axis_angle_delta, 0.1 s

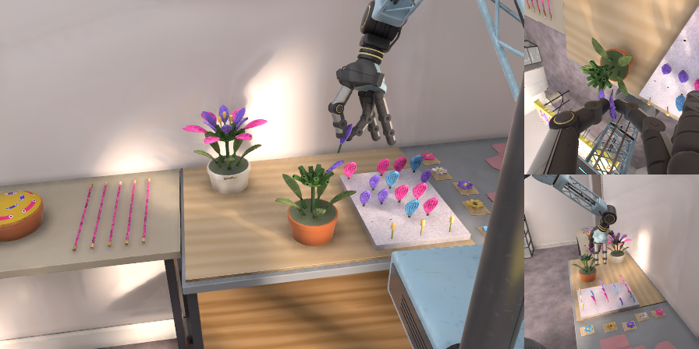R 719 173 286, -37 35 -86, 26 -85 -45, 3, tips 0 -15 176, 30 122 159, 0 11 178, -30 122 159. Camera -433 467 864, 86 -6 -51, -9 -100 -3

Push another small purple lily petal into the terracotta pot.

position: 0.0 2.2 -1.2; rotation: 0.53 -0.03 0.85 13.8; gripper: 0.0; thumb: 0.0 0.1 0.0; index: 0.0 -0.1 0.1; middle: 0.0 -0.2 -0.1; ring: 0.0 0.0 0.0
